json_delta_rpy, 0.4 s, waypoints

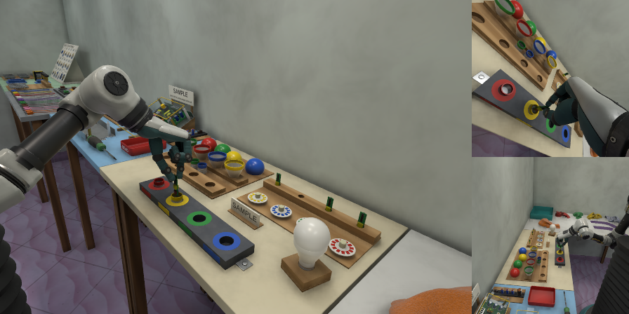R 389 -361 86, -6 -26 -96, 93 -36 4, 0, tips 15 36 124, 16 55 126, 6 44 69, -10 41 62, -21 40 56. Base. Camera -51 -738 372, 82 42 -39, 48 -88 4

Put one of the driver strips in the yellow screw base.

{"arm": {"position": {"x": -0.2, "y": 0.8, "z": -21.7}, "thumb": {"thumb_x": 0.5, "thumb_y": 4.3, "thumb_z": -0.8}, "index": {"index_x": 1.3, "index_y": -4.7, "index_z": -1.2}, "middle": {"middle_x": 0.0, "middle_y": 0.0, "middle_z": 0.5}, "ring": {"ring_x": -0.1, "ring_y": -0.3, "ring_z": 0.3}, "little": {"little_x": 0.0, "little_y": 0.0, "little_z": 0.4}}}
